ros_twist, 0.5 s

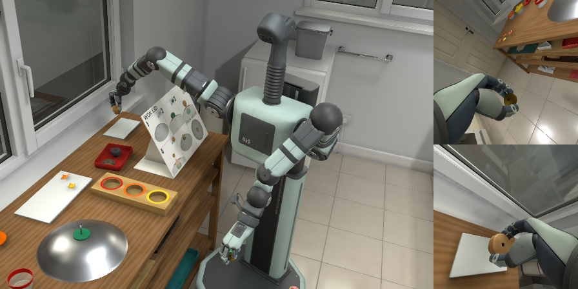R 104 -794 144, 0 0 -100, -21 -98 0, 39, tips 12 11 105, 20 63 105, 5 63 105, -8 36 47. L 518 196 157, -1 1 -100, -100 3 1, 20, tips 12 -22 104, 21 -54 106, 5 -55 105, -9 -36 47. Base. Camera 1355 730 1131, -69 -51 -51, -62 78 7

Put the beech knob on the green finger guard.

right_twist: {linear: {x: 0.214, y: 0.103, z: 0.002}, angular: {x: 0.00, y: 0.01, z: 0.49}}
right_gripper: {position: 0.025}
right_thumb: {thumb_x: 0.000, thumb_y: 0.000, thumb_z: 0.000}
right_index: {index_x: 0.000, index_y: 0.000, index_z: 0.000}
right_middle: {middle_x: 0.000, middle_y: 0.000, middle_z: 0.000}
right_ring: {ring_x: 0.000, ring_y: 0.000, ring_z: 0.000}
left_twist: {linear: {x: 0.000, y: 0.000, z: 0.000}, angular: {x: 0.00, y: 0.00, z: 0.00}}
left_gripper: {position: 0.005}
left_thumb: {thumb_x: 0.000, thumb_y: 0.000, thumb_z: 0.000}
left_index: {index_x: 0.000, index_y: 0.000, index_z: 0.000}
left_middle: {middle_x: 0.000, middle_y: 0.000, middle_z: 0.000}
left_ring: {ring_x: 0.000, ring_y: 0.000, ring_z: 0.000}
cmd_vel: {linear: {x: 0.000, y: 0.000}, angular: {z: 0.000}}
